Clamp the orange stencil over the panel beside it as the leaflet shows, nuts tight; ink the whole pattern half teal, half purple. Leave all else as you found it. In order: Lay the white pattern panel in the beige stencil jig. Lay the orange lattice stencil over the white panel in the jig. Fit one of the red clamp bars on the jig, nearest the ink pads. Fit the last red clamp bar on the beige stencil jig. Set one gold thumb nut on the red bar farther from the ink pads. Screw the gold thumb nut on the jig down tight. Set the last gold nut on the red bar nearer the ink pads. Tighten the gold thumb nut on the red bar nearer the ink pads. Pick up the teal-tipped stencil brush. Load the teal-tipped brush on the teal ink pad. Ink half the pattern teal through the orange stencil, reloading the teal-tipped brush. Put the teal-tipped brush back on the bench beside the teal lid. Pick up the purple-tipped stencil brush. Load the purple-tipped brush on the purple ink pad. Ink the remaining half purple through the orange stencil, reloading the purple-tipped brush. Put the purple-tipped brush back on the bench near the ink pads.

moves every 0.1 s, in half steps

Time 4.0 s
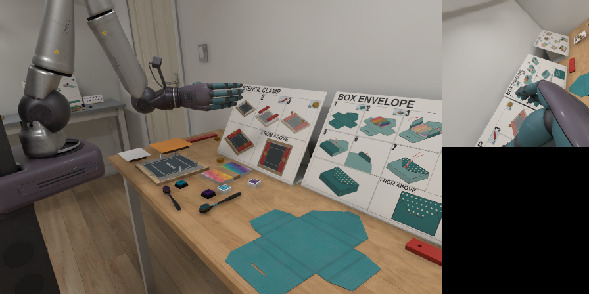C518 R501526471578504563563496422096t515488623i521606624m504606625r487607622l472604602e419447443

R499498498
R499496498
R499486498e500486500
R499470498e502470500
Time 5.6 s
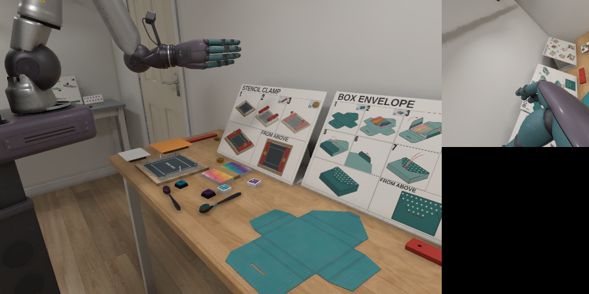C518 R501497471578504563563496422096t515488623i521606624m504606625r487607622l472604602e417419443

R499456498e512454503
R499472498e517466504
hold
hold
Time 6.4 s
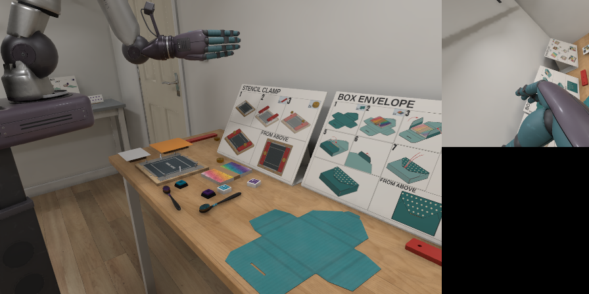C518 R501492471578504563563496422096t515488623i521606624m504606625r487607622l472604602e419412443

R493504504496500499500
R483512512490500499500t500505501i500495501m500494500r500494500l500496502
R466526527482498499500t500512501i500488501m500488500r500488500l500491505
R453536540473496499500i500486501m500488500r500488500
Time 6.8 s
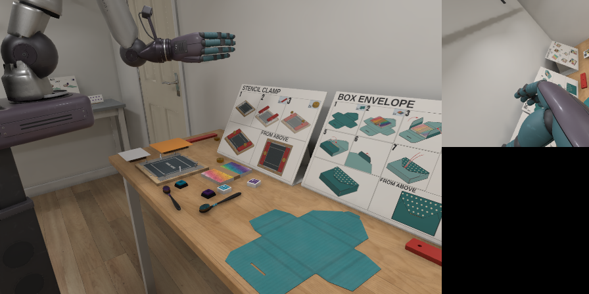C518 R497495474577509563563490423086t515496624i521596626m504598625r488598622l472598605e420413445

R439550553466494498500t500513500i500489500m500488500r500488500l501494503
R431556563459492498500t500512500i500489500m500488500r500488500l501492503
R426562566455490497500t500513500i500489500m500488500r500488500l501490502
R423562567455490497500t500513500i500489500m500488500r500488500l500490502
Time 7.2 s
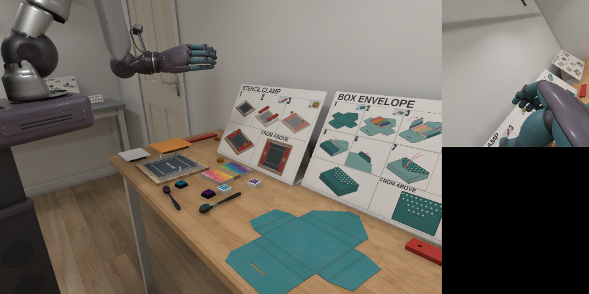C518 R485506485575523563567471431057t515511624i521582626m504583625r488583622l473587609e426418455

R423564569455488497500t500511500i500489500m500488500r500488500l500487500
R423564569455486499500t500510500i500488500m500488500r500488500l500488500
R423564569457484499500t500509500i500487500m500488500r500488500l500489500
R423564567457482499500t500509500i500494500m500495500r500495500l500490500
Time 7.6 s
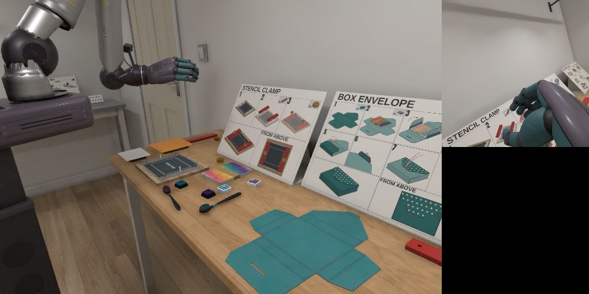C518 R472518497570539560571453447029t515523624i521567626m504568626r488568622l473573609e430426470

R423564567459480500500t500503500i500495500m500495500r500495500l500495500
R425564570459480500500t500503500m500497500l500496500
R425564570459478500500t500503499i500496499m500498499l500498500
R425564570459476500500t501515496i500492497m500496498
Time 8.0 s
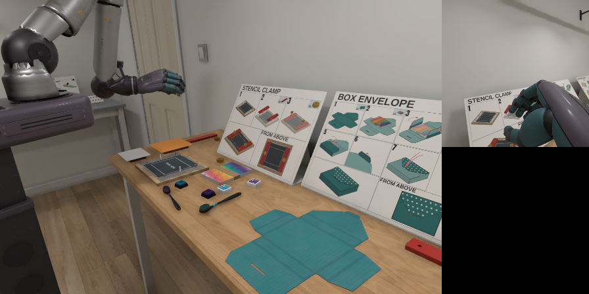C518 R458530509563554556576443470021t515528624i521563625m504565625r488565622l473567609e428435484

R425564568461474500500t500504499i500498499m500498499
R425564568463474501500t501510498i500495499m500497500
R425566568462472503500t501514495i499493498m500496499
R425566570464470503500t500494502i500504501m500502501
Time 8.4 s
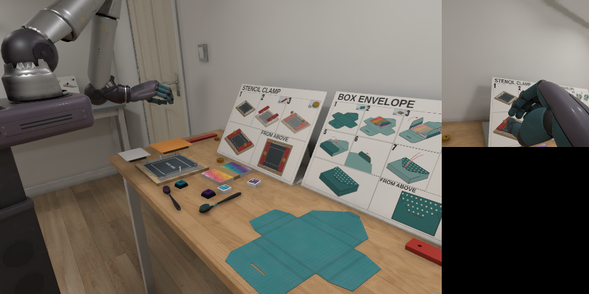C518 R444542522554567551579439497000t516543620i520556623m504561624r488565622l473567609e422442495

R425564568464470503500t499489503e472530538
R425562568466468504500
R431558563470470505500
R439552555474472504500
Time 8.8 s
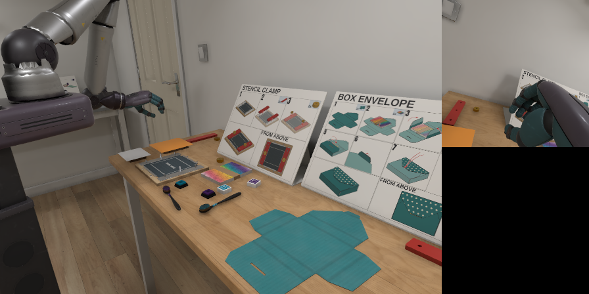C518 R431554533543578546579443523020t515530624i521564625m504564625r488565622l473567609e417447502

R455540540481480503500
R468526527487486503500
R484512513493492502500
hold
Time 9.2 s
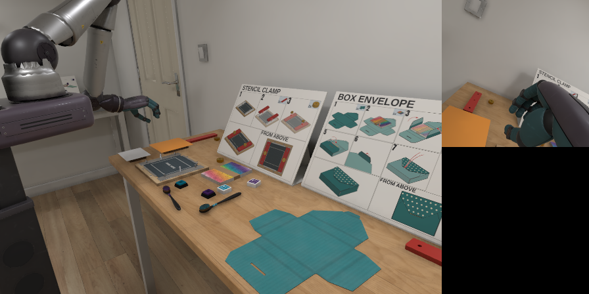C518 R426559538539582543577446534020t515529624i521564625m504564625r488565622l473567609e414449504

R499500498
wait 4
R501498494
hold
hold
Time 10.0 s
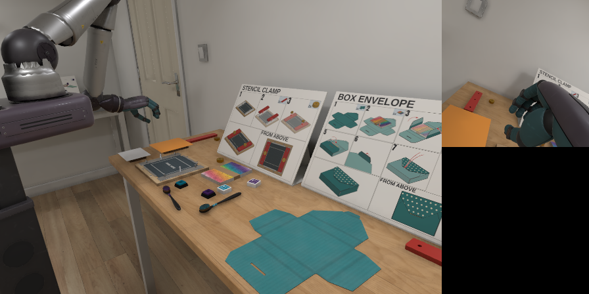C518 R426559538538582543577446535020t515529624i521564625m504564625r488565622l473567609e414449504

hold
hold
B497501495
B488505482
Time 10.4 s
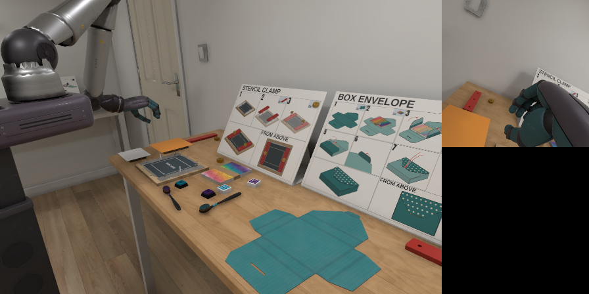C518 R427559537539582542577446534020t515529624i521564625m504564625r488565622l473567609e414449504

B475510464
R495496495 B465515449
B460517442
B461517443
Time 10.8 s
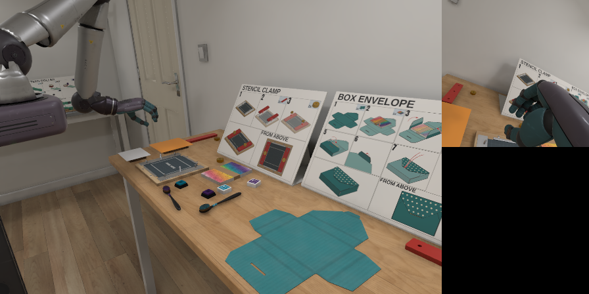C518 R428558521545582536581446521020t515529624i521564625m504564625r488565622l473567609e411449492

B468514452
B479509467
B492504486
hold
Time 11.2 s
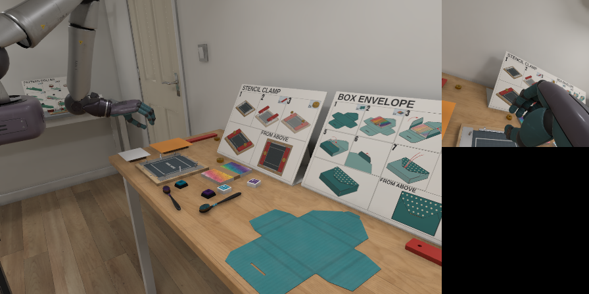C518 R428558513548582532583446515020t515529624i521564625m504564625r488565622l473567609e408449483

hold
hold
hold
hold
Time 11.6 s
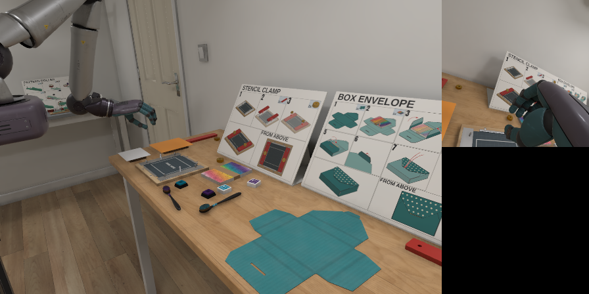C518 R428558513547582532583446515020t515529624i521564625m504564625r488565622l473567609e409449484

R491504502500498498500
R482512506501496494500
R461526517501494490500
R442538527500490484500
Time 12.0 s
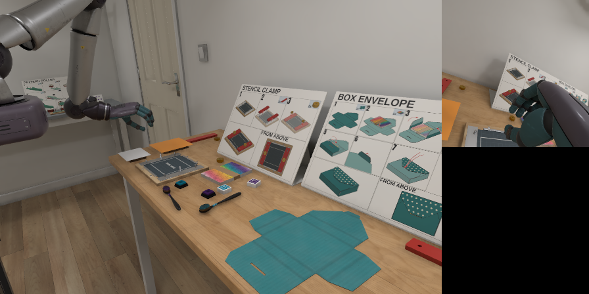C518 R424561515550580534580443517020t515529624i521564625m504564625r488565622l473567609e407453487

R422552538501486478500
R411562544500484475500
R402568545501484473500e384610584
R400568547499484471500e345600576
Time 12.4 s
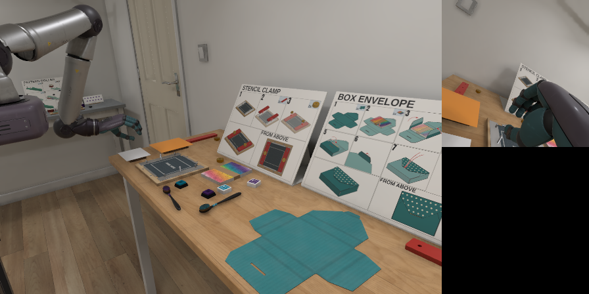C518 R409572524558572538569432524020t515529624i521564625m504564625r488565622l473567609e395471501

R400568547499484471500e309592561
R401564547499486471500e307588538
R411558542501488473500e319576516
R423550536500490477500
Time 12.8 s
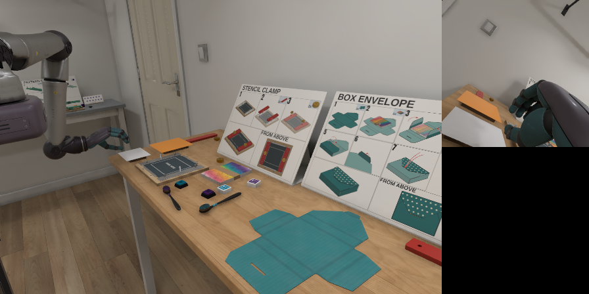C518 R393583532566561543554421529020t515529624i521564625m504564625r488565622l473567609e362486509

R444538525500492484500e404554495
R463526515499494489500e438536493
R480512507e460518494
hold
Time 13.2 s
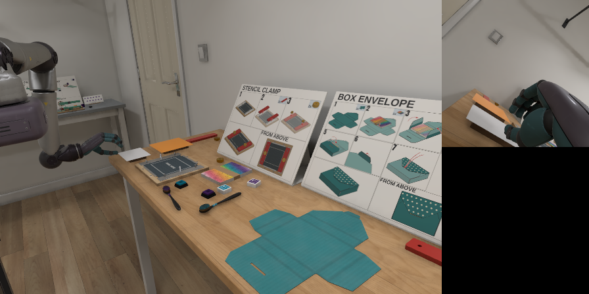C518 R387587535568557545548418531020t515529624i521564625m504564625r488565622l473567609e349494508

hold
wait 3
R502500500
hold
R502498500
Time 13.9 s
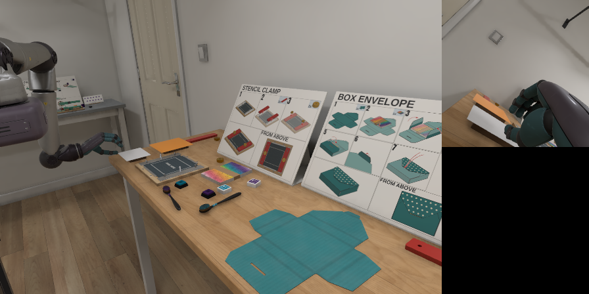C518 R387587536568557545548418531020t515529624i521564625m504564625r488565622l473567609e348494508

hold
hold
R500500498
R500504498
R502508499
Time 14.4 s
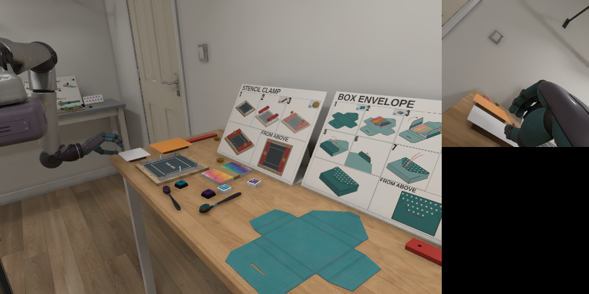C518 R387587536568557545548418531020t515529624i521564625m504564625r488565622l473567609e348494508

R504510499
R504512499
R504512499
R504512499
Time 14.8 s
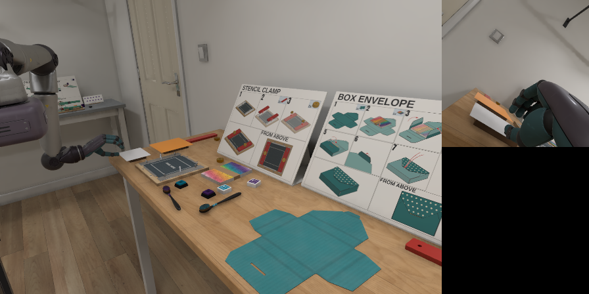C518 R388590536568557545548418531020t515529624i521564625m504564625r488565622l473567609e349496508

R504512499
R504512499
R502512499
R502510499
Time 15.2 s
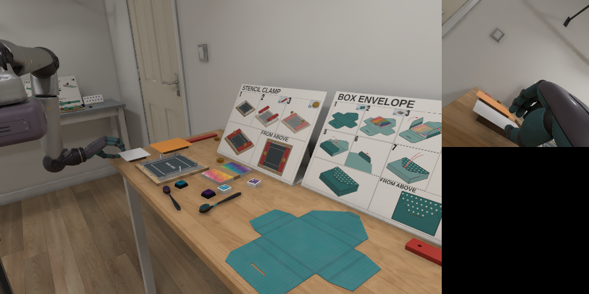C518 R388592536568557545548418531020t515529624i521564625m504564625r488565622l473567609e349498508

R500510498
R500512498
R500512498
R500512498
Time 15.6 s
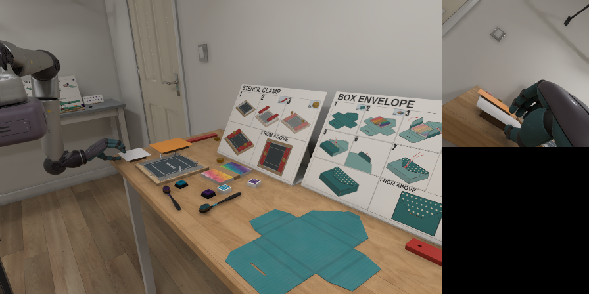C518 R389594536568557545548418531020t515529624i521564625m504564625r488565622l473567609e349501508

R500512498
R500512498
R499510498
R500498498
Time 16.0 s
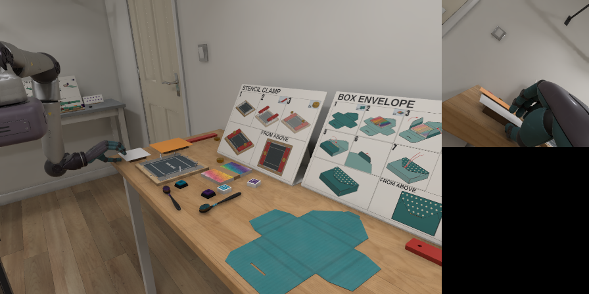C518 R389596536568557545548418531017t515532624i521564625m504564625r488565622l473567609e349503508

hold
Rt500496501
Rt500497501
Rt500497501
Rt500497501
hold
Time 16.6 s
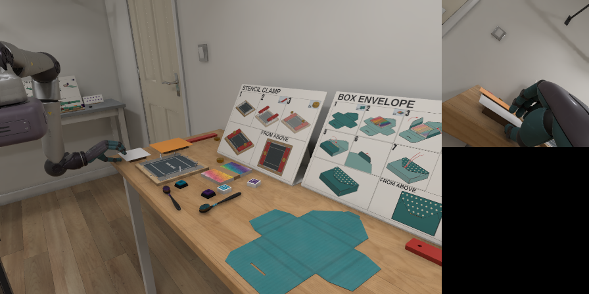C518 R389596536568557545548418531019t515530624i521564625m504564625r488565622l473567609e349502508

R506498501
R511498505t500496500
R516500508
R516500508t500503500i500496500m500495500r500495500l500495500
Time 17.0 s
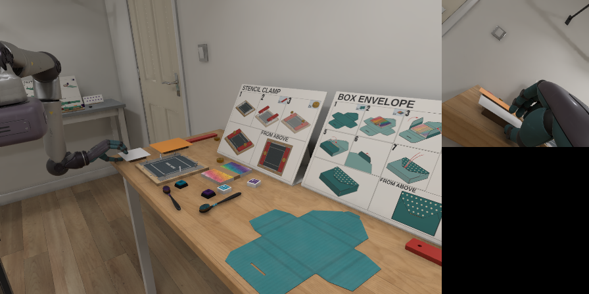C518 R390596537568557545548418531020t515529624i521564625m504564625r488565622l473567609e350502508

R513500505
Rt500504500i500496500m500495500r500494500l500495500
Rt500505500i500496500m500495500r500494500l500494500
R498498500t500505500i500496500m500495500r500494500l500495500
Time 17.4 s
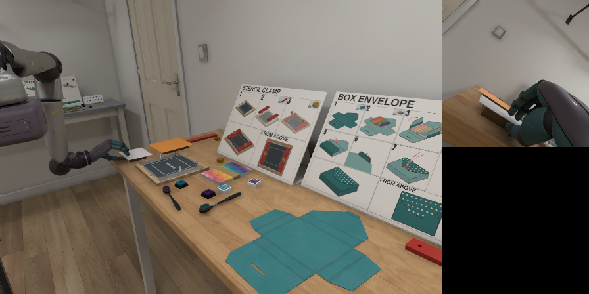C518 R392596538568557545548418532009t515534624i521558625m504558625r488557622l472559609e351502508

Rt500504500i500496500m500495500r500494500l500494500
Rt500505500i500496500m500495500r500494500l500494500
Rt500505500i500496500m500495500r500494500l500494500
Rt500505500i500495500m500495500r500494500l500494500
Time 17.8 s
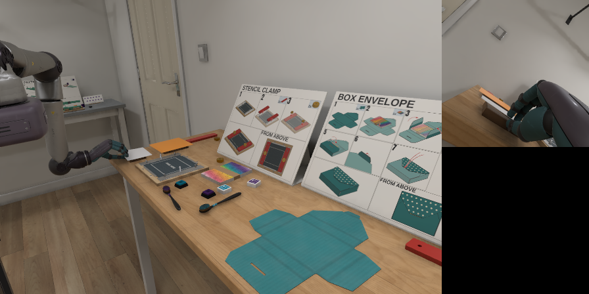C518 R392596538568557545548418532000t515539625i521554626m504552626r487550622l472552610e351502508

Rt500506500i500495500m500494500
Rt500501499i500494499m500494499
Rt500505498i500497499m500497498r500499499
Rt500508498i500496499m500496498
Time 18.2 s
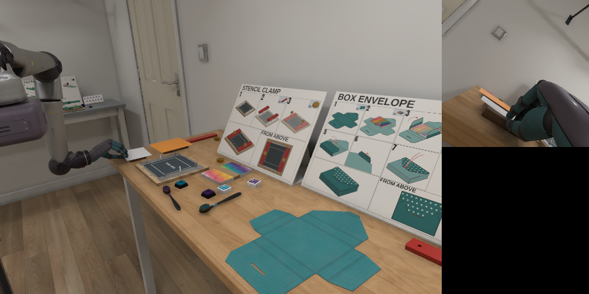C518 R391596538568557545548418531000t515538625i521551626m504550626r487547622l472549610e351502508

hold
hold
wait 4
R500498498
R501494496
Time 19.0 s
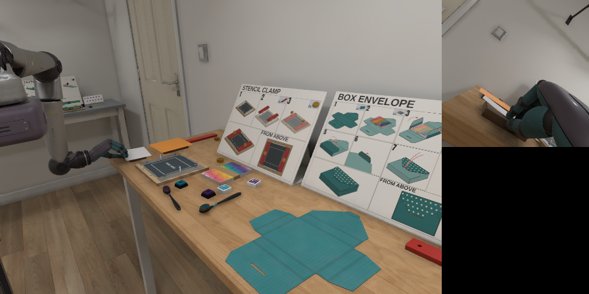C518 R391595538568557545548418532000t515539626i522552626m503551627r487547622l472549610e351502508

R499486496
R497476495
R493460494i499496499
R492446492
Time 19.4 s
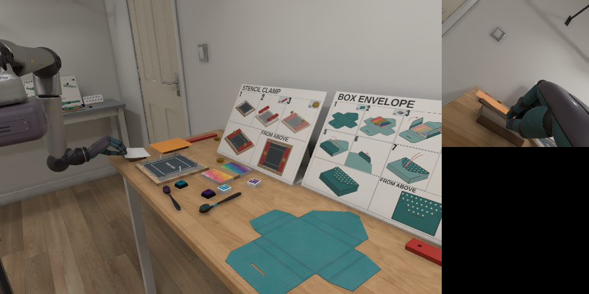C518 R391591538568557545548418532000t515539626i521551626m503550627r487547622l472549610e351498508

R492432490
R500424485
R517426475
R538434464
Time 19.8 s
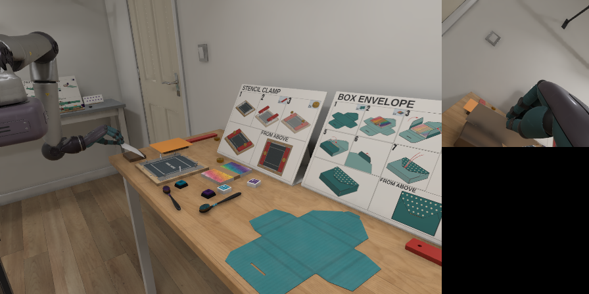C518 R392578535568557545548418532000t515539626i521551626m503550627r487547621l472549610e351486508

R561450454
R580464444
R591478432
R597486425
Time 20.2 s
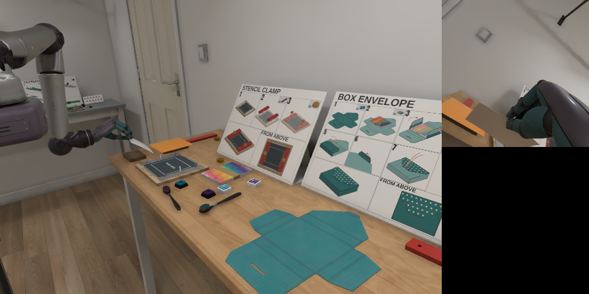C518 R405573525568557545548418532000t515539626i521551626m503550627r487547621l472549610e358480508

R596494421
R593500416
R592506414
R589510415e547548503
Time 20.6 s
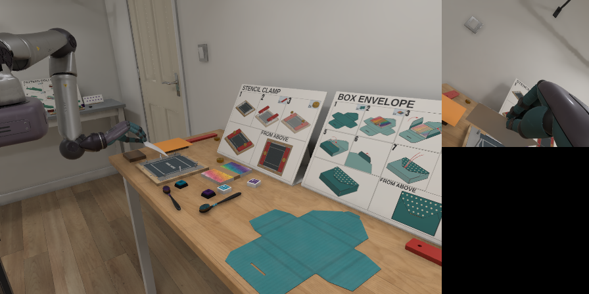C518 R422573511568557545548418532000t515539626i521551626m503550627r487547621l472549610e367485509

R581512423
R570512435
R551510451
R534508465
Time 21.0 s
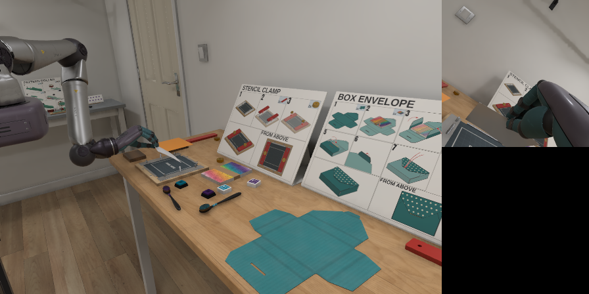C518 R434575501568557545548418532000t515539626i521551626m503550627r487547621l472549610e374493509

R517504480
hold
hold
hold
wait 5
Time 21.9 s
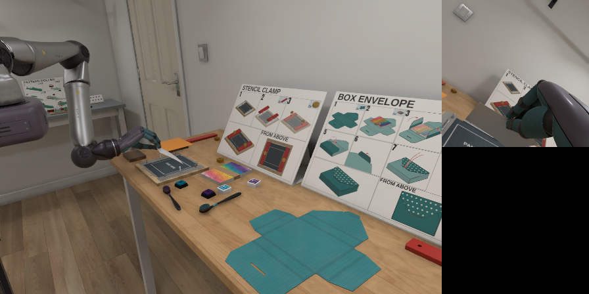C518 R435575499568557545548418531000t515539626i521551626m503550627r487547621l472549610e376495509

R506504501500498500500
R513510505500496500500
R520520509500494500500
R522530510500492500500
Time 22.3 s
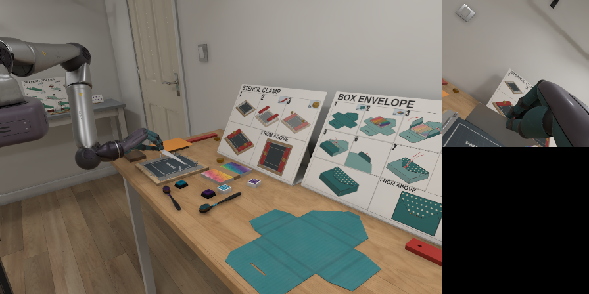C518 R438578501567557547547418533000t515539626i521551626m503550627r487547621l472549610e377497509

R509538504
R495542495
R484544490
R483544485
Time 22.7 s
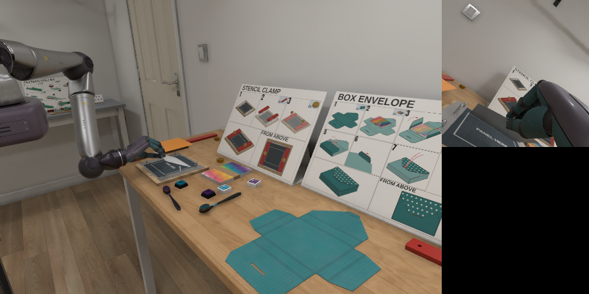C518 R437586501566557548546418534000t515539626i521551626m503550627r487547621l472549610e378504508

R484542488500502500500e476546496
R488536489e464544497
R489526493e463532499
R493518494
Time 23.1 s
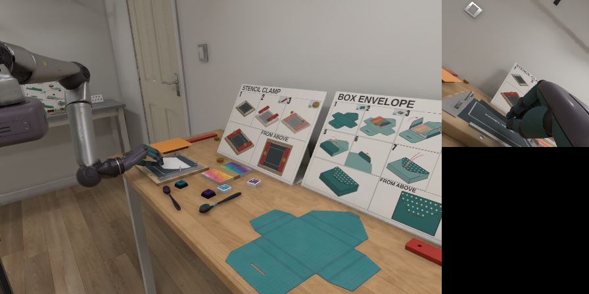C518 R435592499567557548547418533000t515539626i521551626m503550627r487547622l472549610e373512507

Rt500504499i500500499m501500499r500504500l500504500
Rt500498499i500509501m501507499r500511501l499509500
Rt500493499i500511500m501513500r499516501l500512500
Ri500510500m500511499r500511500
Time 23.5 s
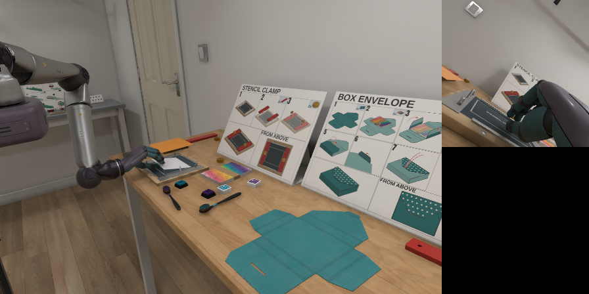C518 R435593499567557547547418534008t515535625i521557627m504559626r487560622l472559610e373513507

Rt500494499i500508499m500506499l500507500
Rt500498499i500504499l501504500
Rt500499500i500501500
hold
R497498495
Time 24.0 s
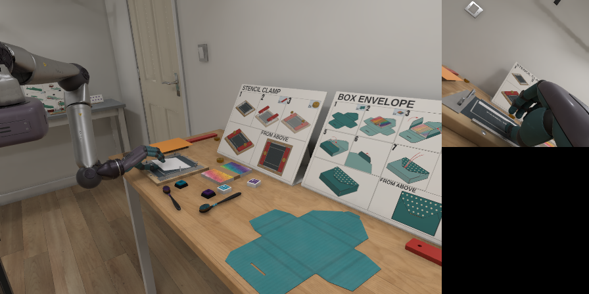C518 R435592499567557547547418534016t515531624i521562626m504562625r487562622l473564609e373513507

R493498494
R486498488e485504500
R481496485e473508499
R476494482e467508500
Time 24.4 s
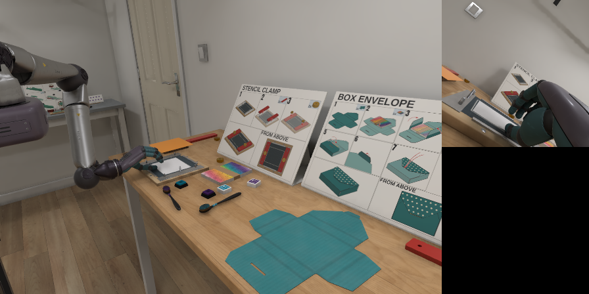C518 R433592498567557547547418534016t515531625i521562626m504562625r487562622l473564609e371514507

R474492481e461506500
R476480482e450498502
R477466484e441486504
R480452489501502504500e455466505
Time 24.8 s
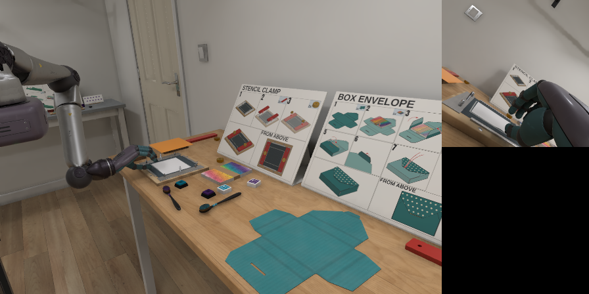C518 R429589495567558548547418534016t515531625i521562626m504562625r487562622l473564609e363514507

R483444494504506509500e475440510
R489444501506512518500
R493450511508518525500
R498458516509522529500
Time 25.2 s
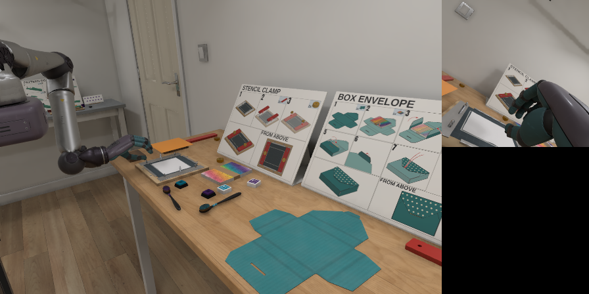C518 R426580495564562545556422528016t515531625i521562626m504562625r487562622l473564609e360500509

R499462520511526532500
R499462520511526532500
R499462520508528533500
R499462520509526531500
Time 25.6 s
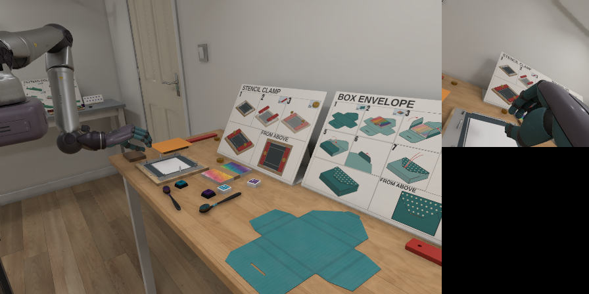C518 R426574499558571539573433514016t515531625i521562626m504562625r487562622l473564609e365478508

R499466518507526529500
R499472514505520522500
R499480510502516515500
R499488504502508509500
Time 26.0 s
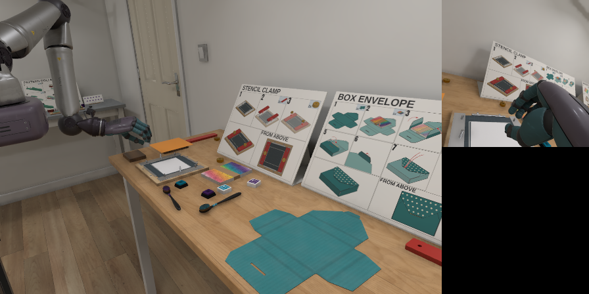C518 R426569502552578535583444501016t515531625i521562626m504562625r487562622l473564609e370462503

hold
hold
hold
R498502508499498498500
